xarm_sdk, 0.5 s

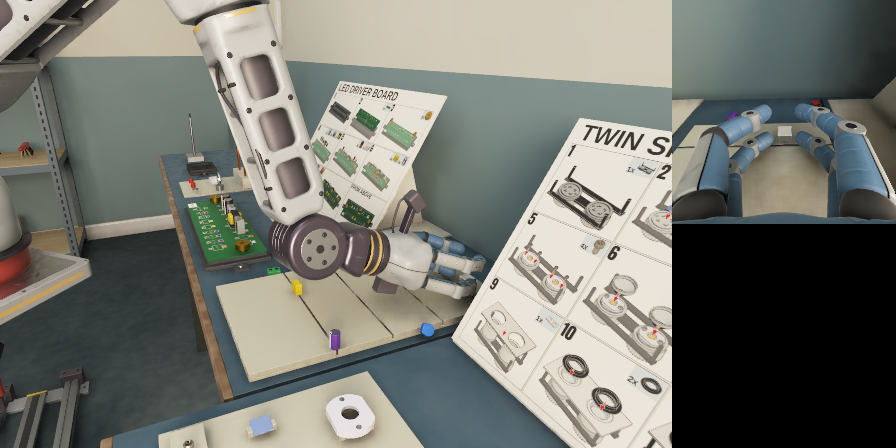R 557 -665 46, 66 -68 -32, -72 -70 -1, 25, tips 18 -21 146, 18 20 146, -18 21 146, -18 -22 147. Base. Camera -45 -692 339, 87 32 -37, 35 -94 0
arm.set_servo_cartesian([556.7, -665.2, 45.8, -178.9, -71.4, -47.0])
arm.set_gripper_position(170)
arm.move_thumb(18.4, -21.1, 146.4)
arm.move_index(18.4, 20.2, 146.3)
arm.move_middle(-18.4, 21.4, 146.4)
arm.move_ring(-18.4, -21.6, 146.6)
base.move(0.0, 0.0, 0.0)

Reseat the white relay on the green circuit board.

arm.set_servo_cartesian([556.7, -665.3, 51.2, -178.8, -71.4, -47.1])
arm.set_gripper_position(184)
arm.move_thumb(18.4, -21.3, 146.3)
arm.move_index(18.4, 20.9, 146.1)
arm.move_middle(-18.4, 21.5, 146.1)
arm.move_ring(-18.4, -21.2, 147.0)
